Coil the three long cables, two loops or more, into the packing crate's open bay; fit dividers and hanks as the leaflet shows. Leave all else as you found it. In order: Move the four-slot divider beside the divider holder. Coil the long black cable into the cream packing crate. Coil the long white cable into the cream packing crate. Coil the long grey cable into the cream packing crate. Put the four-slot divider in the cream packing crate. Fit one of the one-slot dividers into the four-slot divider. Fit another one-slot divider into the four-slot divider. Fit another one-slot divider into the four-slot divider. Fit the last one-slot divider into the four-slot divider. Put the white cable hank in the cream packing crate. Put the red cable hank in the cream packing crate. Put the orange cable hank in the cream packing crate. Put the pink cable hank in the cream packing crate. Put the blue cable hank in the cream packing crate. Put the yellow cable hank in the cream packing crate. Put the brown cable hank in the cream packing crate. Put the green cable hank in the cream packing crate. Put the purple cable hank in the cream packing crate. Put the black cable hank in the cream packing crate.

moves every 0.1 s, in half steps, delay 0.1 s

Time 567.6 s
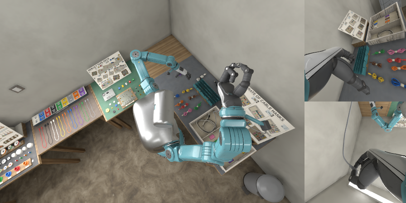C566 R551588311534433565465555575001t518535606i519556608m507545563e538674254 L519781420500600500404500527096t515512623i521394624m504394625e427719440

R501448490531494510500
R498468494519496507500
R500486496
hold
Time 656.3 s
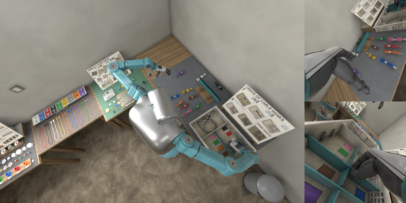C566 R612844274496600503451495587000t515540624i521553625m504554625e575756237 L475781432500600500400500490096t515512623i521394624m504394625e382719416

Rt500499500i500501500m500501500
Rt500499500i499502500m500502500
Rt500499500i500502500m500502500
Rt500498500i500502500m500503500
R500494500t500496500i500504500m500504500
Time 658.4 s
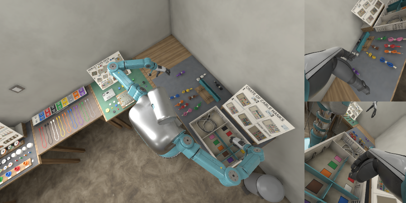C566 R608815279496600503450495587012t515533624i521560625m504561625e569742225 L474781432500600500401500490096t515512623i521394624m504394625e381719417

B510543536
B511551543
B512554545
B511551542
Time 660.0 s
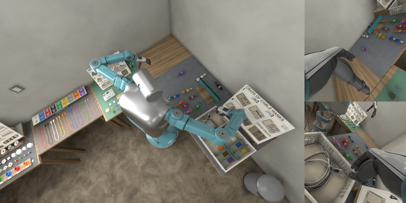C566 R593815342496600502433495575012t515533624i521560625m504561625e566742281 L429781464500600500405500469096t515512623i521394624m504394625e341719429

R505504544490534505500
R507506564486552507500
R510506577485562509500
R508508586485566509500
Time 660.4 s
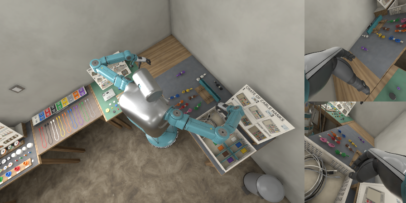C566 R593816352491600496457500590012t515533624i521560625m504561625e567743284 L429781464500600500405500469096t515512623i521394624m504394625e341719429

R510508585483568509500
R510508585483570509500
R508508586485570509500
R508510586484570507500e516496559
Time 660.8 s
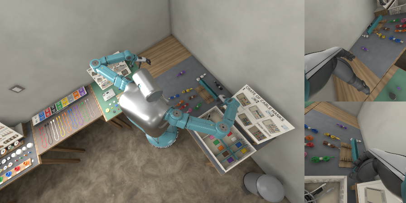C566 R595818370480598490505511599012t515533624i521560625m504561625e569745292 L429781464500600500405500469096t515512623i521394624m504394625e341719429

R508510586486568505500
R505512590491562493500
R501514596497556480500
R498514604500554472500e504514580
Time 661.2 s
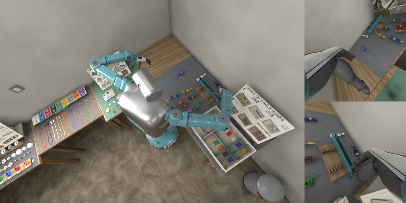C566 R596820389477597493550518585012t515533624i521560625m504561625e572745306 L429781464500600500405500469096t515512623i521394624m504394625e341719429

R498516606502556468500e497526594
R497526598502552470500e487536599
R496538583502544474500
R496548552501530482500
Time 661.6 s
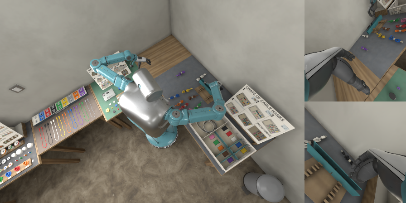C566 R596824408493600499578507563012t515533624i521560625m504561625e572749325 L429781464500600500405500469096t515512623i521394624m504394625e341719429

R498550522
R500536504
hold
hold
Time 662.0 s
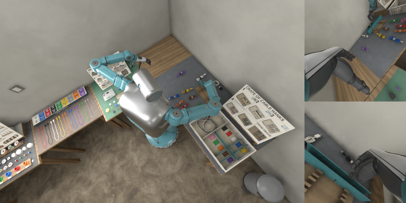C566 R595833415500600499585500552012t515533624i521560625m504561625e568756335 L429781464500600500405500469096t515512623i521394624m504394625e341719429

hold
R498518498
R498534496502498500500
R498536498
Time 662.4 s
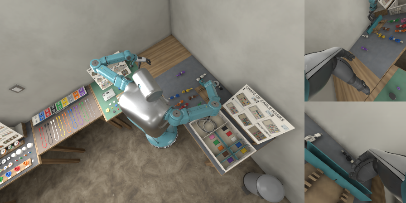C566 R595834415500600499585500552012t515533624i521560625m504561625e567757335 L429781464500600500405500469096t515512623i521394624m504394625e341719429

R500528500500500500500
R498524500
R500520500
R500512500
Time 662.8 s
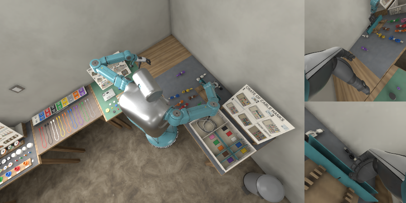C566 R595841415500600500585500553012t515533624i521560625m504561625e566761336 L429781464500600500405500469096t515512623i521394624m504394625e341719429

hold
R500500500
hold
Rt501502500i500498500m500498500
Rt501504500i500496500m500495500
Ri500496500
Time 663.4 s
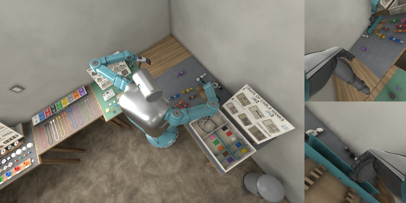C566 R595843415500600500585500553012t515533624i521560625m504561625e565761337 L429781464500600500405500469096t515512623i521394624m504394625e341719429

Rt500504500i500495500m500495500
Rt500503500i500495500m500495500
Rt500503500i500495500m500495500
Rt500499500i500498500m501500500
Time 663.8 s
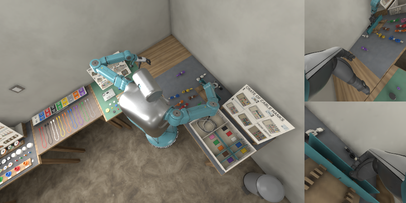C566 R595843415500600500585500553001t515538624i521554626m504554626e565761337 L429781464500600500405500469096t515512623i521394624m504394625e341719429

Rt500506498i500497498m500499499
Rt501512496i499494497m500498498
Rt502516494i499492496m500496497
Rt502514495
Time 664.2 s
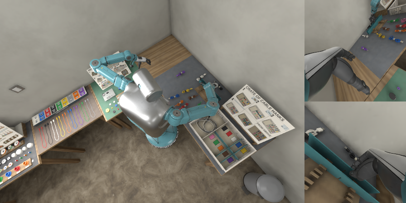C566 R595843415500600500585500553000t515539624i521553625m504553625e565761337 L429781464500600500405500469096t515512623i521394624m504394625e341719429

Ri499491496m501495498
Rt501513495
Rm500495498
hold
R500498500
R500484500
R500468500e510478493
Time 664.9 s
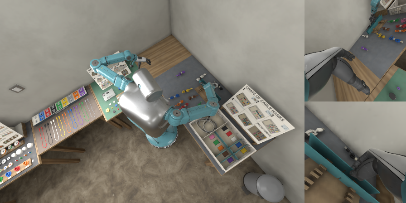C566 R595843415500600500585500553000t515540623i520553625m504553625e565761337 L429781464500600500405500469096t515512623i521394624m504394625e341719429

R500452500e513468491
R500440500
R498430498
R492422497
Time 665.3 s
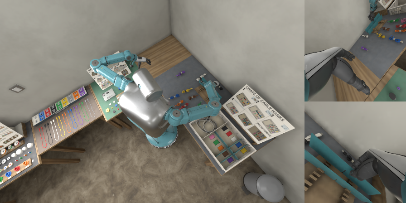C566 R595833415501600500585499553000t515540623i520553625m504553625e568756334 L429781464500600500405500469096t515512623i521394624m504394625e341719429

R473424492
R451432486
R430446477e510472473
R422458474e508476475
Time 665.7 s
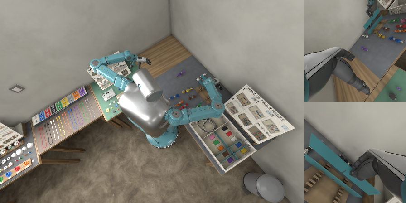C566 R589818413501600500585499553000t515540623i520553625m504553625e571749329 L429781464500600500405500469096t515512623i521394624m504394625e341719429

R430470477
R445480482
R469488490
R490496497
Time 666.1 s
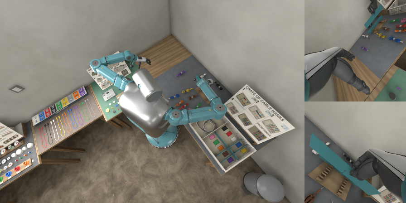C566 R575810408501600500585499553000t515540623i520553625m504553625e572746325 L429781464500600500405500469096t515512623i521394624m504394625e341719429

hold
hold
B499496495
B496484481
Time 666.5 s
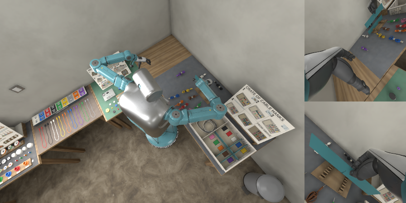C566 R574810408501600500585500553000t515540623i520553625m504553625e572746325 L429781464500600500405500469096t515512623i521394624m504394625e341719429

B491470463
B487459450
B486455446
B488459451
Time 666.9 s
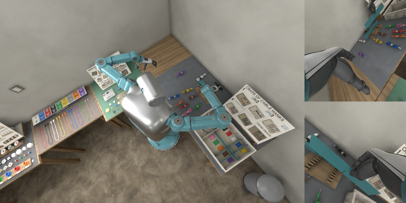C566 R586810385500600500590500544000t515540623i520553625m504553625e576746303 L448781455500600500402500479096t515512623i521394624m504394625e357719429

B492471464
B496486482
hold
hold
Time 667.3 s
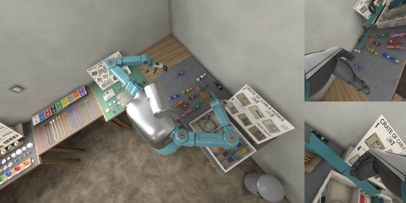C566 R599810356500600500594500534000t515540623i520553625m504553625e579746276 L469781441500600500401500490096t515512623i521394624m504394625e375719426

hold
hold
hold
hold
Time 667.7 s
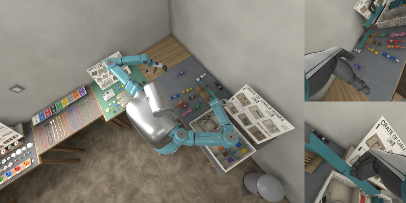C566 R598810358500600500594500534000t515540623i520553625m504553625e579746277 L468781443500600500401500490096t515512623i521394624m504394625e375719427

hold
R496498476500512502500
R492498448500526504500
R490498421500538506500
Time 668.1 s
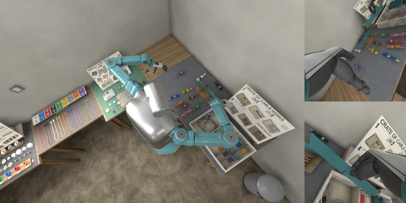C566 R598810357500600500594500533000t515540623i520553625m504553625e579746276 L468781443500600500401500490096t515512623i521394624m504394625e375719427

R489500403501546508500
R490502392499552510500
R494504390499554508500
R496506392498556504500t500513495i500491497e483488439
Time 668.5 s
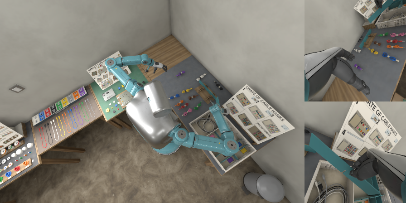C566 R595810339495600501600505504000t515540623i520553625m504553625e577746264 L468781443500600500401500490096t515512623i521394624m504394625e375719427

R496510394498556502500
R499510398500556498500
R499512398498554494500
R501514400497554492500
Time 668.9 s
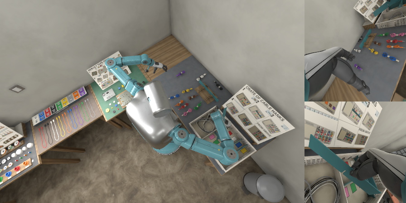C566 R595811314494600504591507459000t515540623i521553625m504553625e573744251 L468781443500600500401500490096t515512623i521394624m504394625e375719427

R503514402497556492500
R505514405498554494500
R505516409498550494500
R505524429500538494500
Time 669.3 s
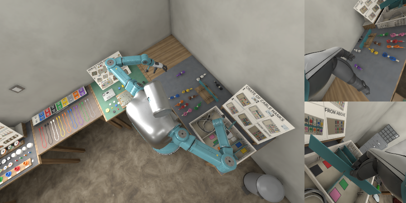C566 R596814293501600504568502427000t515540623i521553625m504553625e568744241 L468781443500600500401500490096t515512623i521394624m504394625e375719427

R505528454500522496500
R502520478498510500500
hold
R500500500500500500500
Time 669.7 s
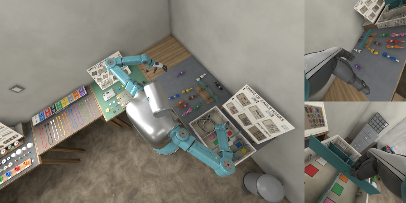C566 R597819282504600503552500415000t515540623i521553625m504553625e565744237 L468781442500600500401500490096t515512623i521394624m504394625e375719427

hold
R500500500500500498500
R500500502495498490500
R500500504491498485500
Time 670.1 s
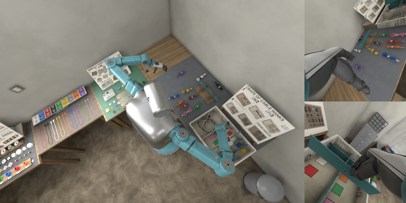C566 R597819281505600503552500415000t515540623i521553625m504553625e565744237 L468781442500600500401500490096t515512623i521394624m504394625e375719427

R498502502493498488500
R498506502
R500512500
R500516500
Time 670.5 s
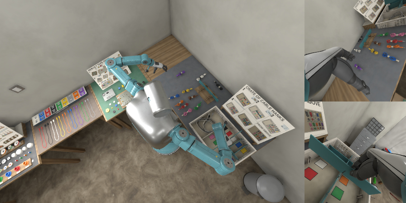C566 R597820282512599499553492416000t515540623i521553625m504553625e566745239 L468781443500600500401500490096t515512623i521394624m504394625e375719427

R500516500
R500512500
R498506498
R496502496
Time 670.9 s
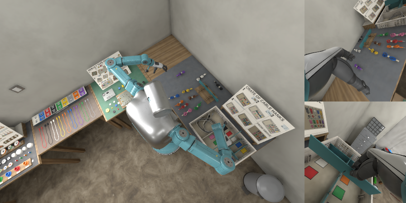C566 R597823282512599499553492416000t515540623i521553625m504553625e566746240 L468781443500600500401500490096t515512623i521394624m504394625e375719427

R496502498
R498502500498500502500
R500506500
R502510502498500502500
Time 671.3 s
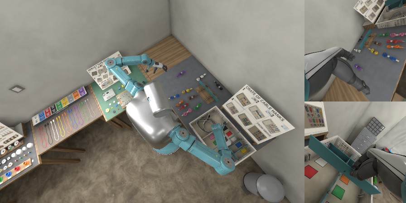C566 R596824281512599498553492416000t515540623i521553625m504553625e566746240 L468781443500600500401500490096t515512623i521394624m504394625e375719427

R502514502498500504500
R502516502498500504500
R502516500498500504500
R502514500498500502500
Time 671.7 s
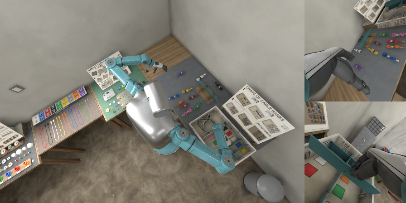C566 R597826282509600497553492416000t515540623i521553625m504553625e567748242 L468781443500600500401500490096t515512623i521394624m504394625e375719427

hold
hold
hold
hold
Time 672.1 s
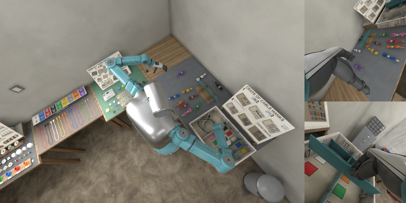C566 R597828282508600496553492416000t515540623i521553625m504553625e568749243 L468781443500600500401500490096t515512623i521394624m504394625e375719427

R500500502
hold
hold
R500498500
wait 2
R500508498498500500500e505498508
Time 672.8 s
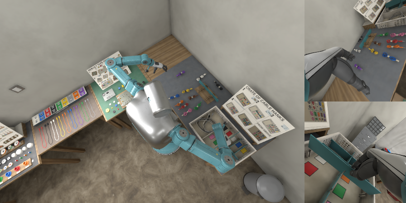C566 R597828282508600496553492416000t515540623i521553625m504553625e568749243 L468781443500600500401500490096t515512623i521394624m504394625e375719427

R500516498
R500520500
R498524500
R498528500
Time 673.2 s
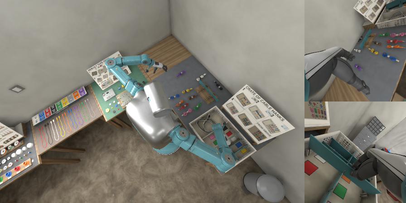C566 R597831282508600495553491416000t515540623i521553625m504553625e568749244 L468781443500600500401500490096t515512623i521394624m504394625e375719427

R500532500
R500536500
R500536498
R500532500
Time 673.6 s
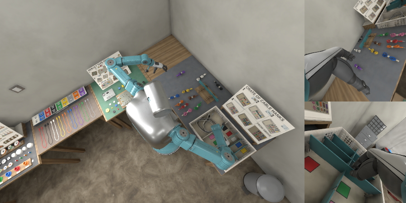C566 R597839282508600495553491416000t515540623i521553625m504553625e569752247 L468781443500600500401500490096t515512623i521394624m504394625e375719427

R498528500
R498516500
hold
hold
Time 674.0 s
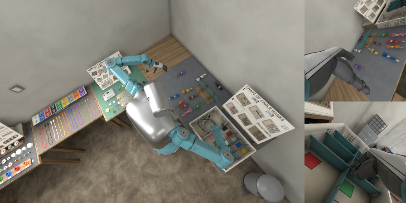C566 R597843282508600495553491416000t515540624i521553625m504553625e569755249 L468781443500600500401500490096t515512623i521394624m504394625e375719427

Rt501510497i500493497m500497499
Rt500503499i500498499m500499500
R500500500t500499500i500501500m500501500
Rt500499500i500501500m500501500
Rt500498500i500502500m500502500
R500498500t500498500i500502500m500503500
R500492500t500496500i500504500m500504500
R500482500t500497500i500505500m500505500
R500464500
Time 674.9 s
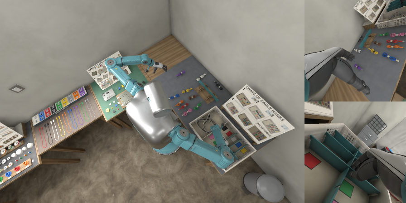C566 R597843282508600495553491416006t515536624i521556625m504557625e569755249 L468781443500600500401500490096t515512623i521394624m504394625e375719427

R500444502t500499500
R499422514500498500500t500499500
R498414532500492500500
R497438570500478502500e518486527
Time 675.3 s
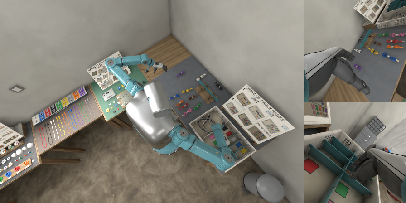C566 R596831283508600495554491416011t515534624i521560625m504560625e568750245 L468781442500600500401500490096t515512623i521394624m504394625e375719427

R496472607498464504500
R495492629498456504500
R494500631498454502500
R493500627500454502500
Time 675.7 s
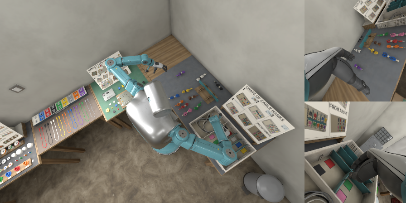C566 R596823299507600496569492428012t515533624i521560625m504561625e574750255 L468781443500600500401500490096t515512623i521394624m504394625e375719426

R493500625500456504500e518508585
R493502625500456504500e514504585
R493502625500456502500e508504584
R493500623500458502500e504504580
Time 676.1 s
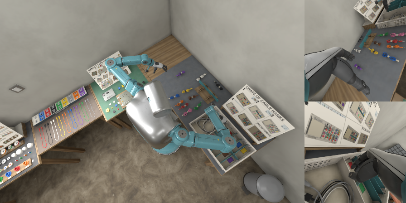C566 R594823330506600498591494458012t515533624i521560625m504561625e577753274 L468781443500600500401500490096t515512623i521394624m504394625e375719427

R495500621500458502500e500502576
R495502619502458504500e495500575
R495500617502458504500e491498571
R495500617500458502500e487500571
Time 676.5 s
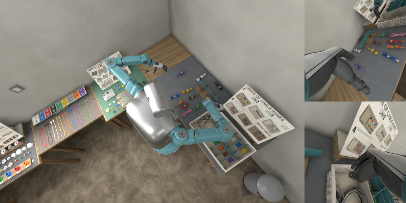C566 R592823356504600499599496488012t515533624i521560625m504561625e577753291 L468781443500600500401500490096t515512623i521394624m504394625e375719427

R495500617500458502500e483500571
R494502615502460502500e481498568
R494500613502460502500
R494502611502460502500
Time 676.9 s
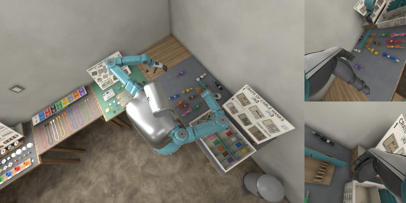C566 R591823378502600499599498515012t515533624i521560625m504561625e574753307 L468781443500600500401500490096t515512623i521394624m504394625e375719427

R496502609502462504500
R495516599500464504500
R496528585500470502500
R498542554502482500500
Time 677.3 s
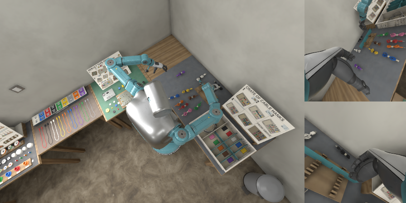C566 R589825404500600499589501545012t515533624i521560625m504561625e565755322 L468781443500600500401500490096t515512623i521394624m504394625e375719427

R502548522
R502534504
hold
hold
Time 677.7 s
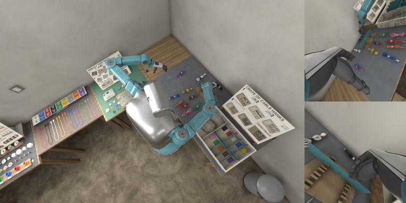C566 R589833411500600499585500552012t515533624i521560625m504561625e558760329 L468781443500600500401500490096t515512623i521394624m504394625e375719427

hold
hold
R500518498
R500534498
R500538500
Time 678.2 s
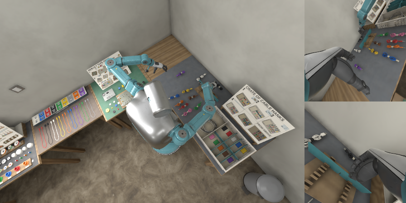C566 R589834411500600500585500552012t515533624i521560625m504561625e558761329 L468781443500600500401500490096t515512623i521394624m504394625e375719427

R500530500
R500526498
R500520500
R500512500
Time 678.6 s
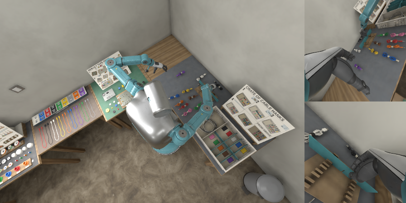C566 R588840411500600500585500552012t515533624i521560625m504561625e554765331 L468781443500600500401500490096t515512623i521394624m504394625e375719427

hold
hold
Rt500501500i500497500m500497500
Rt500504500i500495500m500495500
Ri500495500
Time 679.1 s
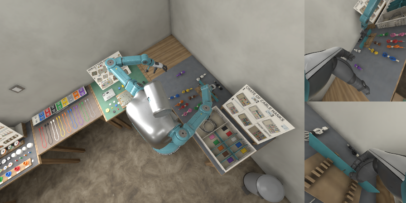C566 R588843411500600500585500552012t515533624i521560625m504560625e553766332 L468781443500600500401500490096t515512623i521394624m504394625e375719427

Ri500495500m501495500
Rt500503500i500495500m500495500
Rt500503501i500495500m500495500
Rt500499500i500499499m500500499
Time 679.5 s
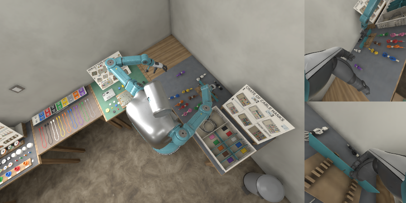C566 R588843411500600500585500552003t515537624i521555626m504555625e553766332 L468781443500600500401500490096t515512623i521394624m504394625e375719427

Rt501506498i500496498m501499499
Rt502512495i499493497m501497498
Rt502515494i499491496m500495498
Ri499491496
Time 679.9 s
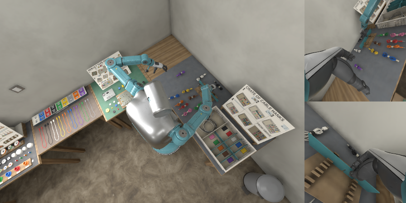C566 R589843411500600500585500552000t515538624i521552625m505553625e553766332 L468781443500600500401500490096t515512623i521394624m504394625e375719427

Ri499490496m500495498
hold
Rt501513495
hold
